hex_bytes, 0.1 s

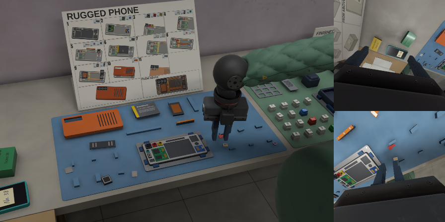R 177 699 748, 0 100 0, 100 0 3, 21. L -490 508 589, 0 100 0, 88 0 47, 110. Camera 1506, 3 64 77, 100 -4 0

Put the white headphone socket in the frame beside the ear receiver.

80D84683B80A7FD815CF4801801800800800800000
